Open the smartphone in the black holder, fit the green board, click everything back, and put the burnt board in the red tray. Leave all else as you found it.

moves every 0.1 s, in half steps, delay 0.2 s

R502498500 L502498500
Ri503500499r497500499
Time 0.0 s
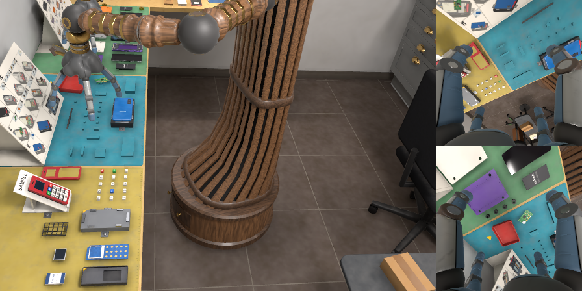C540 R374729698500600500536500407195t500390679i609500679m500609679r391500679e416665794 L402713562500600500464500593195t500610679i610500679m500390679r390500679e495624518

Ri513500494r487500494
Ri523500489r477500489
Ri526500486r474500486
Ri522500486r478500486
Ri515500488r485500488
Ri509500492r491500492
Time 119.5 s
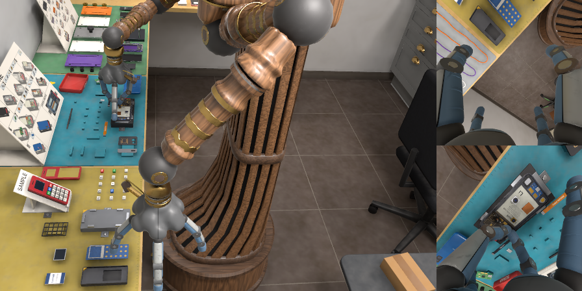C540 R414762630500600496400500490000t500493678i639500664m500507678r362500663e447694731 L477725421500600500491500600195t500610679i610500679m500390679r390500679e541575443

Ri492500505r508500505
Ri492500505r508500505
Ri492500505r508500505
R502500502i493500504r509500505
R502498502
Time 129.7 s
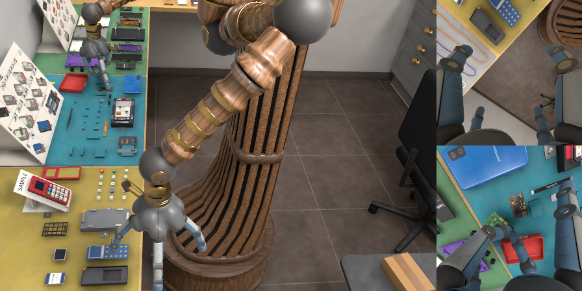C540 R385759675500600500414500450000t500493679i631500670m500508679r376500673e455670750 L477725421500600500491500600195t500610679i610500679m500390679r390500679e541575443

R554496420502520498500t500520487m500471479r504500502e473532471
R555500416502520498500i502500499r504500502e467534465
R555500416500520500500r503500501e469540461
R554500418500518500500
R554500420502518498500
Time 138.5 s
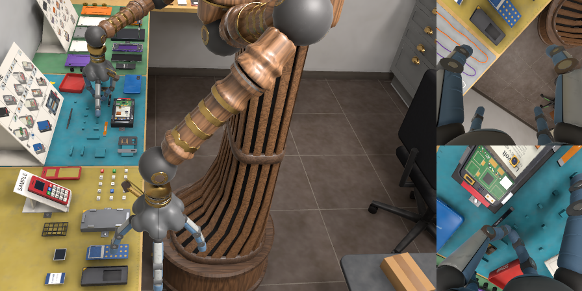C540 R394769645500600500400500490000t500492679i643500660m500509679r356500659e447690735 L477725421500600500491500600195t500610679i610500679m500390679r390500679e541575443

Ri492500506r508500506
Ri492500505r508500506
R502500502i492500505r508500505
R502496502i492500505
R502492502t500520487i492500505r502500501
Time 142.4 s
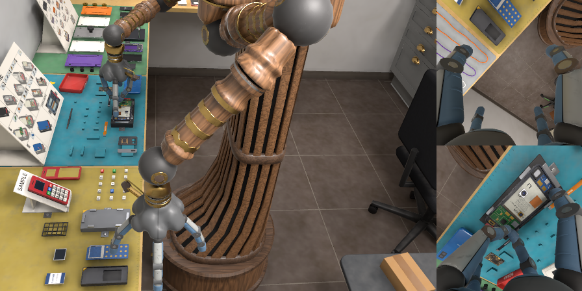C540 R413762635500600497400500490000t500493679i615500677m500509680r384500677e450693734 L477725421500600500491500600195t500610679i610500679m500390679r390500679e541575443

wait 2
R502498502t500518488i503500499m500473481r498500499
R502500502t500509493i514500493m500485489r486500493
Rt500498498i520500489m500500497r479500488
Rt500494500i522500487m500505499r483500490
Rt500493501i518500487m500506500r484500489
Rt500495501i512500490r488500490
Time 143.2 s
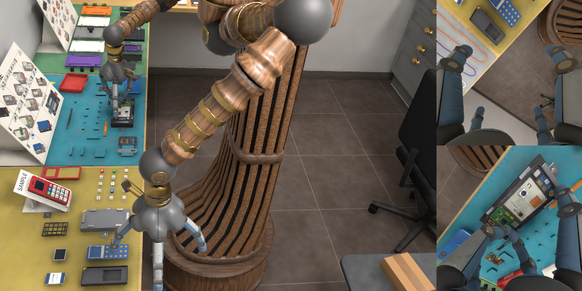C540 R413762635500600497400500490000t500492678i627500672m500509679r372500671e450693734 L477725421500600500491500600195t500610679i610500679m500390679r390500679e541575443

Rt500499500i507500494m500502501
Rm499502501
hold
hold
R500496502
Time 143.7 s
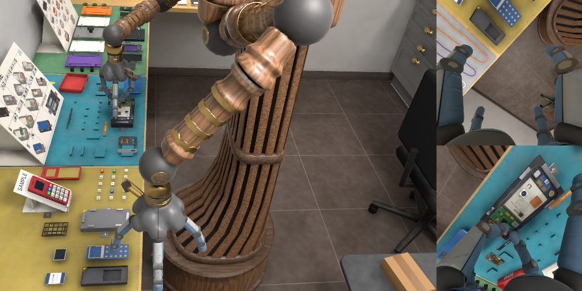C540 R414762635501600497400500490007t500486679i646500657m500513678r355500658e450693734 L477725421500600500491500600195t500610679i610500679m500390679r390500679e541575443

R500490502m499503502
R502484502m500501501
R502478502
R502462502e486484502
R502452502
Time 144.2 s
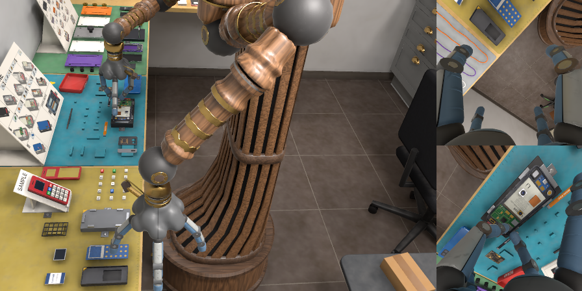C540 R413760635501600497400500490009t500486679i646500657m499515679r354500657e450693734 L477725421500600500491500600195t500610679i610500679m500390679r390500679e541575443

R502468502
hold
R502498502
hold
Rt500499501
Rt500486505m500513504
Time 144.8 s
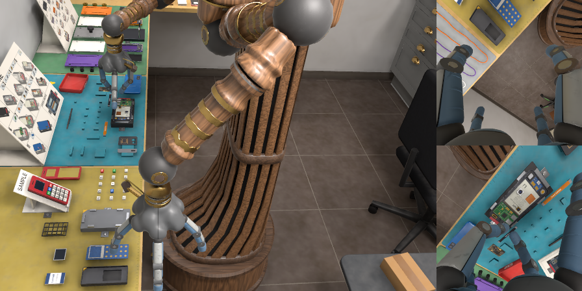C540 R413752635501600497400500490009t500486679i646500657m500515679r354500657e447690735 L477725421500600500491500600195t500610679i610500679m500390679r390500679e541575443

Rt500457510m500544509
Rt500428506m500576505
Rt500427497m500577498
Rt500448492m500558491
Rt500470491
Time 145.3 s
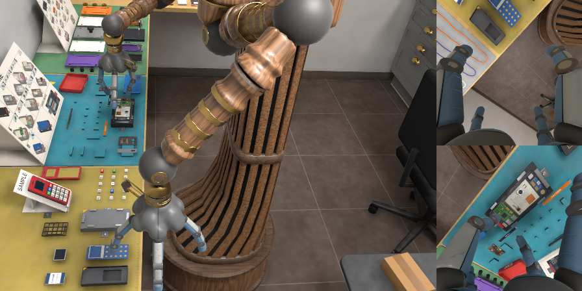C540 R414752635501600497400500490060t500459687i646500657m500539686r354500657e447690735 L477725421500600500491500600195t500610679i610500679m500390679r390500679e541575443

hold
hold
hold
R502500500500496500500t500503500m500499499
R502500498500490500500t500516500m500493499
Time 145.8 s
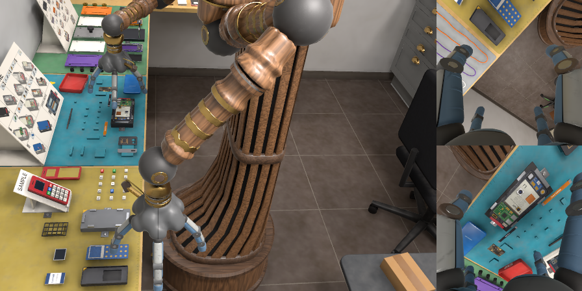C540 R414752635501600497400500490195t500389679i646500657m500609680r354500657e447690735 L477725421500600500491500600195t500610679i610500679m500390679r390500679e541575443

R504500498500484500500t500514500m500488499
R504500498500482500500t500511500m500489500
R504498498500480502500t500506500m500488500
R504498496500480502500t500505500m500488500
R506500496500480500500t500505500m500488500
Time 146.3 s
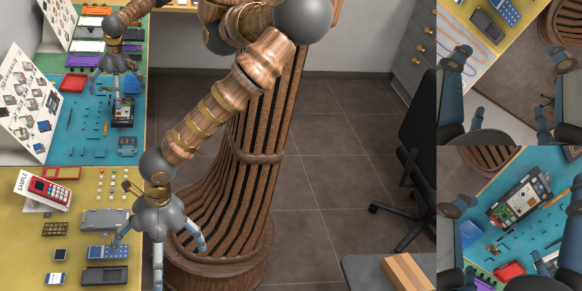C540 R414752634501600498402500480175t500403679i646500657m500598679r354500657e445688735 L477725421500600500491500600195t500610679i610500679m500390679r390500679e541575443

R506500496500480500500t500505500m500488500
R506498494500480500500t500507500m500488500
R506498494500480500500t500508500m500488500
R506500494500480500500t500508500m500488500
R506500492500480500500t500508500m500488500
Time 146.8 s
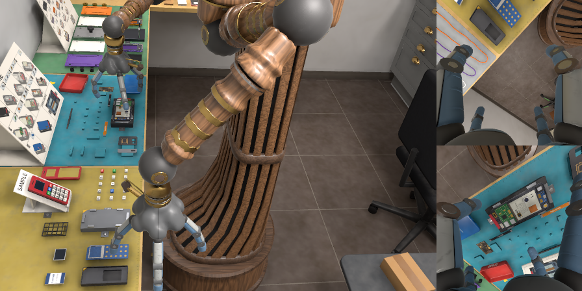C540 R415752632501600498408500461149t500412679i646500657m500581679r354500657e441685734 L477725421500600500491500600195t500610679i610500679m500390679r390500679e541575443

R506498492500480500500t500508500m500488500
R506498492500480500500t500508500m500488500
R508500492500480500500t500508500m500488500
R508500490500480500500t500510500m500488500
R508500490498480500500t500512500m500488500e482486493
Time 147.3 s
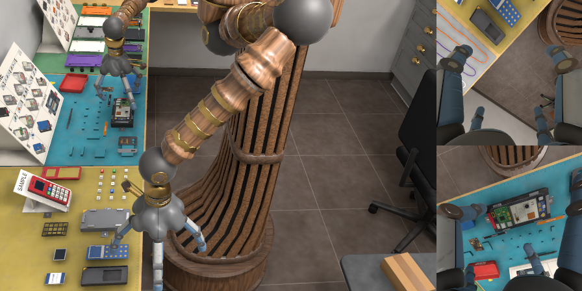C540 R416752630501600499418500443118t500425679i646500657m500563679r354500657e437682733 L477725421500600500491500600195t500610679i610500679m500390679r390500679e541575443

R508498490498480500500t500512500m500488498
R508498490500480500500t500512500m500488493
R510500488500480500500t500512500m500489489
R510500486500480500500t500512500m500488486
R508498488500480500500t500512495m500488491
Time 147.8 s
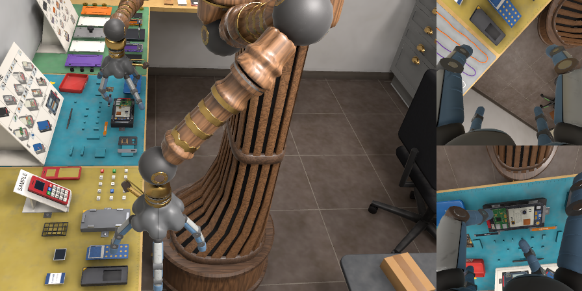C540 R417752627501600499429500430087t500440679i646500657m500547678r354500657e432679730 L477725421500600500491500600195t500610679i610500679m500390679r390500679e541575443

R508498488500480500500t500512490m500489495
R510500488500480500500t500511487m500497498
R508502490500480500500t500511489m500496499
R508500490500480500500t500511493
R508500490498480500500
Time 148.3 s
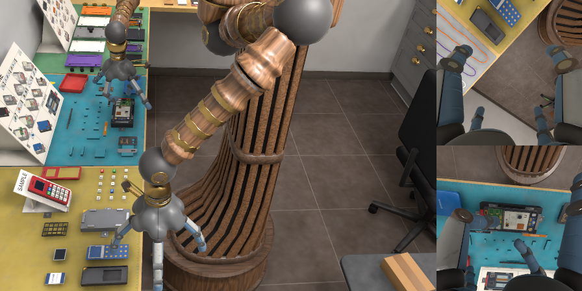C540 R419752623501600500444500417049t500460672i646500657m500529663r354500657e427677726 L477725421500600500491500600195t500610679i610500679m500390679r390500679e541575443

R508500492498480502500t500503501m500499500
R508502494500480502500t500496502i497500502m500494497r503500503
R506502494500480500500t500493501i499500500m501500500r500500501
R504502492500480500500t500501499i501500499m500501501
R506500492500480500500t500506498r499500499
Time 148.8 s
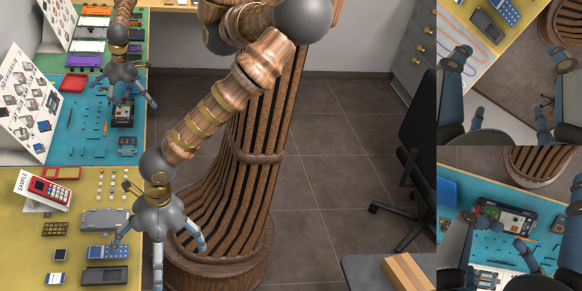C540 R421753620501600499461500408035t500472664i646500657m500526663r354500657e423675724 L477725421500600500491500600195t500610679i610500679m500390679r390500679e541575443

R506502494500480500500m500501501
R506502496500480500500r498500498
R506502498500480500500r496500497
R504502498500482500500
R502504498498482500500r498500498
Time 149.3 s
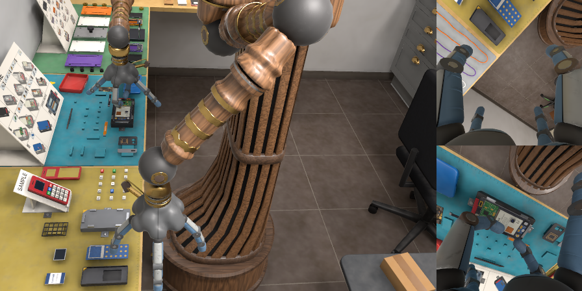C540 R422753617501600500482500402033t500474663i646500657m500526663r357500660e419672721 L477725421500600500491500600195t500610679i610500679m500390679r390500679e541575443

R504504498498480500500e488484494
R504502500500480502500
R502502500500480502500
R502502502500484500500
R502502502500490500500
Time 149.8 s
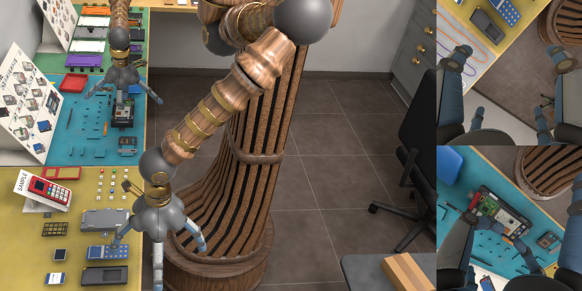C540 R423755616500600500501500400033t500474663i646500657m500526663r354500657e416669719 L477725421500600500491500600195t500610679i610500679m500390679r390500679e541575443

R502500502500494500500
hold
hold
Rt500502500m500497500
Rt500508500m500495500
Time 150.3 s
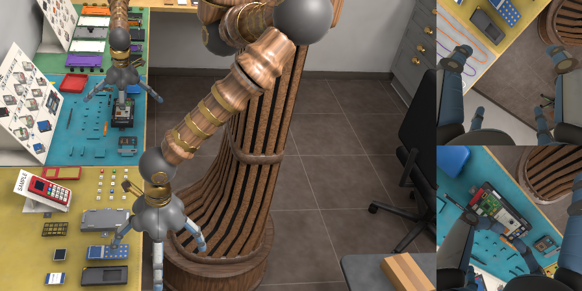C540 R423755616500600500510500401033t500474663i646500657m500526663r354500657e415667718 L477725421500600500491500600195t500610679i610500679m500390679r390500679e541575443

Rt500505500m500495500
Rt500505500m500495500
Rt500504500m500495500
Rt500501500i499500501m500498499
Rt500505497i496500504m500492495r504500503
Rt500501499i499500501m500498498r501500500
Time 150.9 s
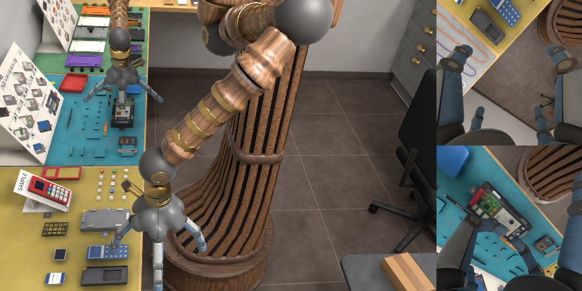C540 R423755616500600500510500401019t500481663i646500657m500520663r354500657e415667718 L477725421500600500491500600195t500610679i610500679m500390679r390500679e541575443

Rt500505497i496500504m500492496r504500503
Rt500507495i494500505m500490493r506500505
Rt500499501i502500498m500501501r498500499
Rt500496504m500505505r496500497
hold
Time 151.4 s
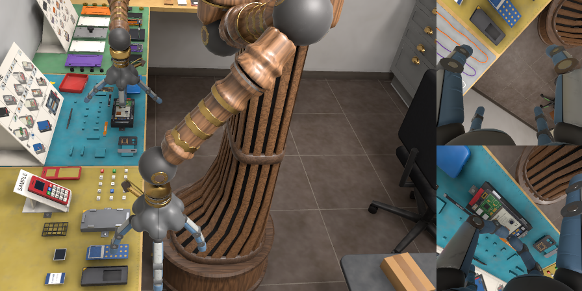C540 R423755616500600500510500401004t500487659i642500662m500511658r358500661e415667718 L477725421500600500491500600195t500610679i610500679m500390679r390500679e541575443

Rt500498502
Ri501500499
hold
hold
R506512502
R510526502
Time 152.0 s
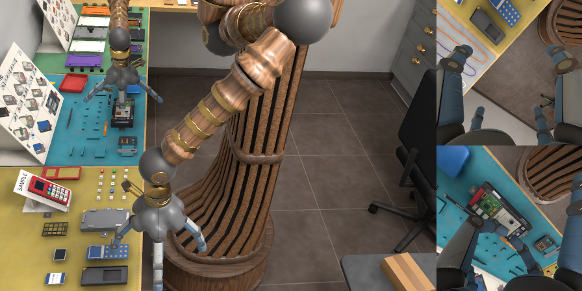C540 R423755616500600500510500401013t500484663i646500658m500516663r354500658e415667718 L477725421500600500491500600195t500610679i610500679m500390679r390500679e541575443

R512536504
R512538504498502500500
R508532502
R504522502
R502512502
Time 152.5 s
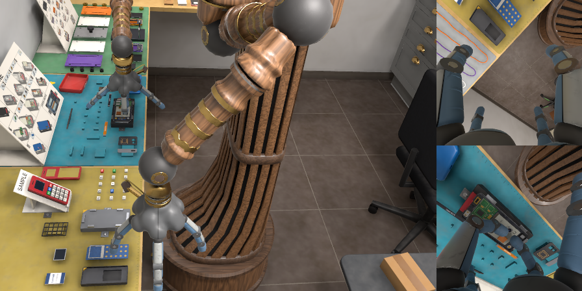C540 R425763616501600500509500400013t500484663i646500658m500516663r354500658e417671718 L477725421500600500491500600195t500610679i610500679m500390679r390500679e541575443

hold
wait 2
Rt500505500m500495500
hold
Rt500505500m500495500
hold
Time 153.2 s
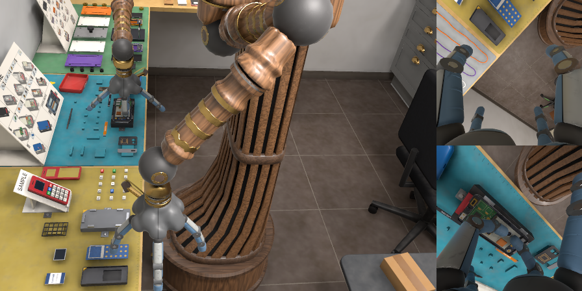C540 R425766616500600500509500400011t500484663i646500658m500515663r354500658e418673718 L477725421500600500491500600195t500610679i610500679m500390679r390500679e541575443

Rt500502498i499500501m500496497r501500501
Rt500504496i493500506m500493494r507500506
hold
Rt500505496i492500506m500492494r508500506
Ri492500506m500492495r508500506
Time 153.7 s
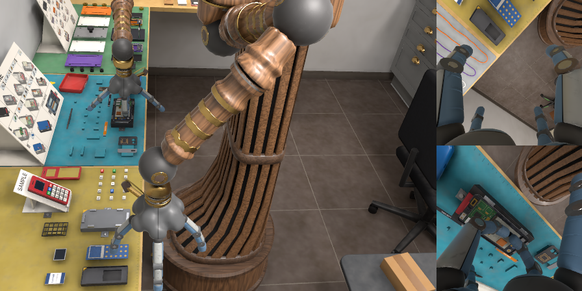C540 R425765616500600500509500400006t500487663i643500661m500513664r358500661e418673718 L477725421500600500491500600195t500610679i610500679m500390679r390500679e541575443

R502498502i492500506r508500506
R502494502i492500505r508500505
R502488502i492500505r508500505
R502482502i492500505r508500505
R502478502i492500505r508500505
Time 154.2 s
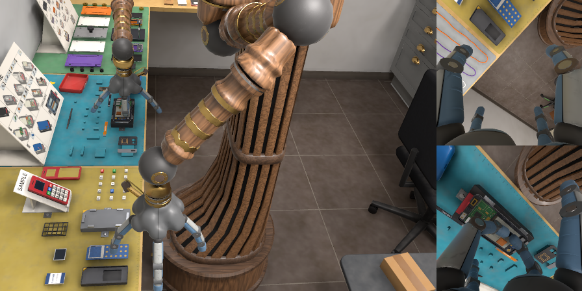C540 R425765616500600500509500400006t500487663i630500669m500513664r370500670e418673718 L477725421500600500491500600195t500610679i610500679m500390679r390500679e541575443

R502478510i491500505r508500505
R501486526
R501492544
R502496560
R502498564i498500501m500492494r499500499
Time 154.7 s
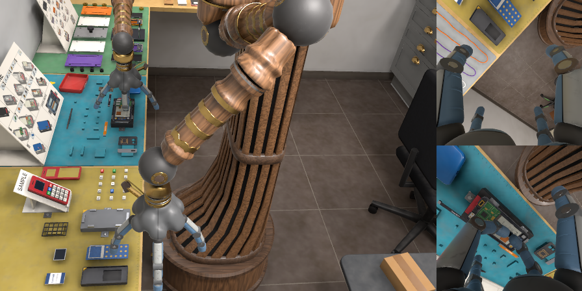C540 R425760618500600500509500400006t500487663i620500676m500513664r380500676e418670721 L477725421500600500491500600195t500610679i610500679m500390679r390500679e541575443

R500500560
R501502548
R501504534502498500500r502500501
R501504522
hold
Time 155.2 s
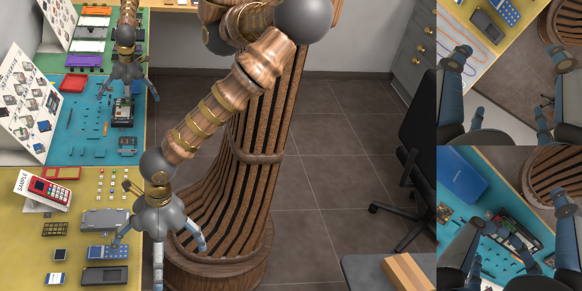C540 R425760634500600500510500400006t500487663i617500677m500513664r380500675e428663735 L477725421500600500491500600195t500610679i610500679m500390679r390500679e541575443

hold
hold
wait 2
R502510502t500507495i501500499m500488491r499500499e498500498
R502520502t500510492m500484487e500506500
R502522502t500511492i500500499m500483487r500500499e502512498
